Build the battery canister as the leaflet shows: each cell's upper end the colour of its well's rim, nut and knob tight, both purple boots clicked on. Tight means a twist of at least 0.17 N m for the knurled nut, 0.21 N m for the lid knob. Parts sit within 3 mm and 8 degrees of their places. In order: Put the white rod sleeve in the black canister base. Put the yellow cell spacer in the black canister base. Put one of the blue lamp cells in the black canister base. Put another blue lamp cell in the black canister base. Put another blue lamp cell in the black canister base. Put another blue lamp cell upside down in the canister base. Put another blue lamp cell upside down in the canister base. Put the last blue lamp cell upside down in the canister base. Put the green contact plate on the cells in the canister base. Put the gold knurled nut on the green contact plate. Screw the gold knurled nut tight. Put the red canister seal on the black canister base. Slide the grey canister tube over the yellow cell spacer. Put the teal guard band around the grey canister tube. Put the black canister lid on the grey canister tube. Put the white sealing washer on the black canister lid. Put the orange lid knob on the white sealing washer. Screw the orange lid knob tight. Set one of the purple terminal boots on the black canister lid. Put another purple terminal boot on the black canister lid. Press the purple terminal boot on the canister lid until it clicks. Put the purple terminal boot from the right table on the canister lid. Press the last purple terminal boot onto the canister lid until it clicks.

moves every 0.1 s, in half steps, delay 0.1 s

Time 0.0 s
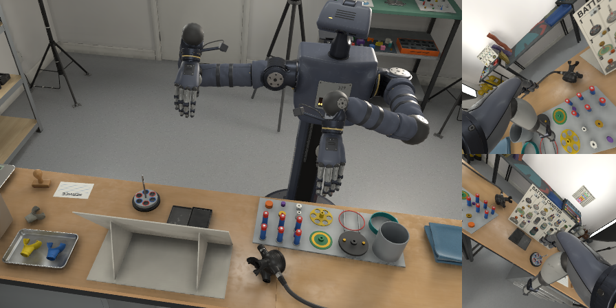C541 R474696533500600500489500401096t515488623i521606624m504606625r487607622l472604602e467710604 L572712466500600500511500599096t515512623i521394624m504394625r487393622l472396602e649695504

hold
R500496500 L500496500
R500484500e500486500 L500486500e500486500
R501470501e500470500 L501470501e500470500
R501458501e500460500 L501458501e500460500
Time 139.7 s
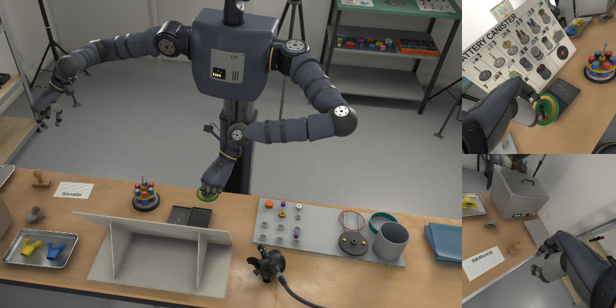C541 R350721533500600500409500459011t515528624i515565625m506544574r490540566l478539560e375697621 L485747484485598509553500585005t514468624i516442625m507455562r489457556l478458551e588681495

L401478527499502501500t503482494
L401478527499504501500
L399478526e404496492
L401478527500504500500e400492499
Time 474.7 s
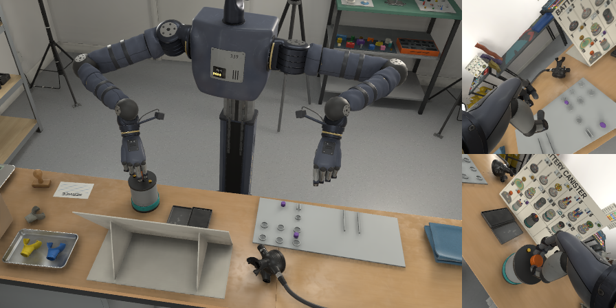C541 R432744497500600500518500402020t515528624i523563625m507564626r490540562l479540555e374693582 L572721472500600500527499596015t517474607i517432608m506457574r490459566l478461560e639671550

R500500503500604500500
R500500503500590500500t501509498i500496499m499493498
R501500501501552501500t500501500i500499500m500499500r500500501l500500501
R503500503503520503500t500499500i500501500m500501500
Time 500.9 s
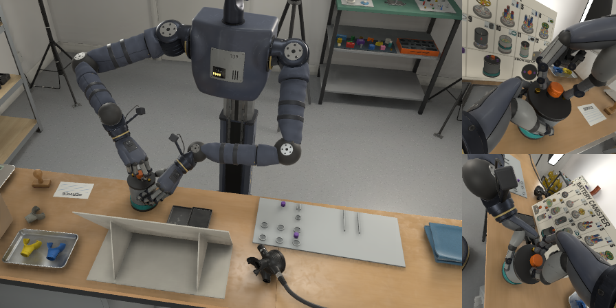C541 R431744499500600500572500431033t514523624i524571626m507571625r490541562l478540556e373691583 L433761498417554509510499600087t515504625i522399626m505405625r488405621l472404607e554726510

Ri500499500r500500502l500500502
R503500500r500500502
Rr500500502
R500502500r500500502
R499502501t500503500i500496500m500497500l501499501
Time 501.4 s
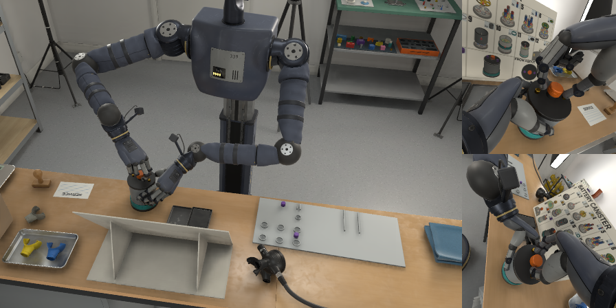C541 R431744499500600499573499432032t515523624i524570626m507571625r490541564l478540559e373691583 L433761498417554509510499600087t515504625i522399626m505405625r488405621l472404607e554726510

R499500501t500505500i500494500m500495500
Ri500494500m500495500
Rt500504500i500494500m500495500
R500500500500504500500t500499500i500499500m500497500
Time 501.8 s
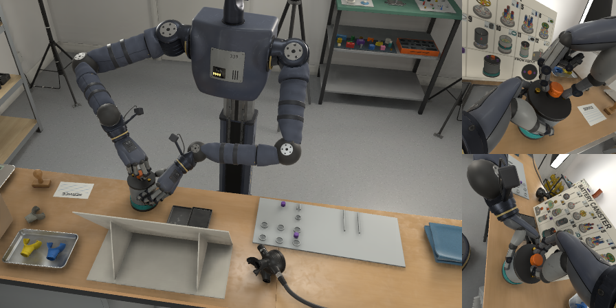C541 R430744499500600499573499432024t515527624i524566626m507567625r490541566l479539560e373691583 L433761498417554509510499600087t515504625i522399626m505405625r488405621l472404607e554726510

R500500500501528501500t501512497i499493498m499495498r500500499l500500499
R500502500501558501500t503525491i498488495m499489495r500500497l500500498
R499502501500574500500t505536485i497482493m499484492l501500497
R500500500500576500500r500500497
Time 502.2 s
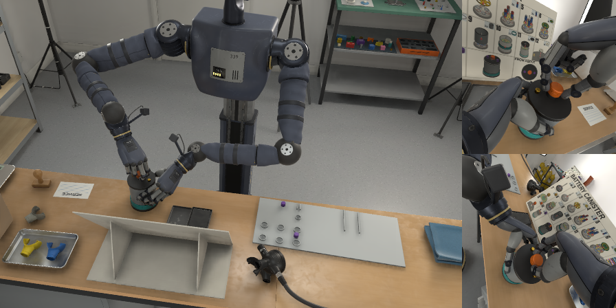C541 R431744499500600500556500417020t513529624i524563625m506565625r490541565l479539559e373691585 L433761498417554509510499600087t515504625i522399626m505405626r488405621l472404607e554726510

R500500500500576500500i496482494m499482492r500500497l501501497
R499500499500574500500t508533486
R497498497500548500500r500500497l500500498
R496500498499518501500t510533485r500501497l500500498
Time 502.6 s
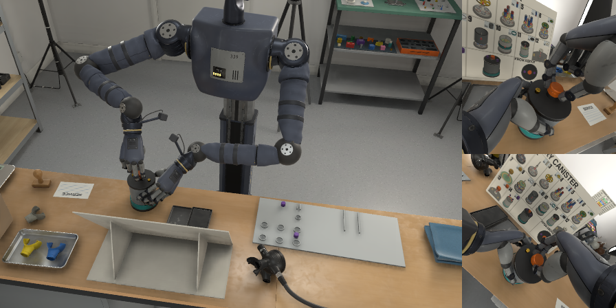C541 R431744499501600500503500400019t511530624i524563625m506565625r490541561l479540555e374696583 L433761498417554509510499600087t515504625i522399626m505405626r488405621l472404607e554726510

hold
R497500500t509534485i497482493r500501497l500501498
R500500500
hold
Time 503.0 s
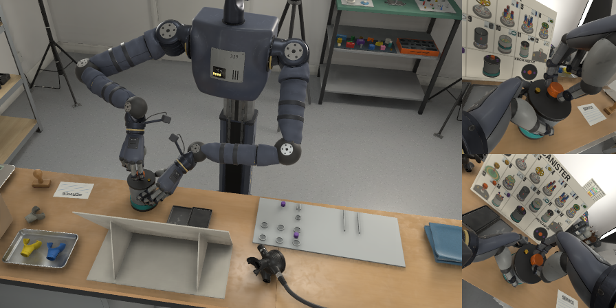C541 R431744499500600499495499400018t512530624i524563626m506565625r490541558l479540553e375697582 L433761498417554509510499600087t515504625i522399626m505405626r488405621l472404607e554725510

Rt509534485r500501499l500501499 Lt499461499i499517503
hold
R500500500
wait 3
Rt510534485r499501499
R500500500500502500500t505518495i498490497m500491497
R497500500500506500500t499500500i500499500m500499500r500499500
R497500500500490500500t500499500i500502500m500501500r501499500
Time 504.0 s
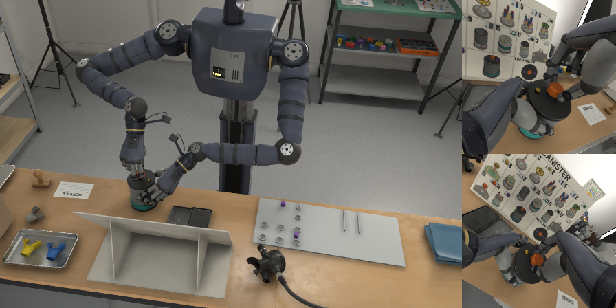C541 R431744499500600499494499400019t512529624i524563626m506565625r490543556l478541551e375697582 L433761498417554509510499599087t515504625i522399626m505405626r488405621l472404607e554725510

R499500501501454501500t501498500i500503500m500503500
R499498501501430501500t501498500i500504500m500504500
R499498501501422499500t501495500i500506500m500506500r500499502l500499501
R500500500500420497500t502496500i499505499m500504500r499499504l501497503
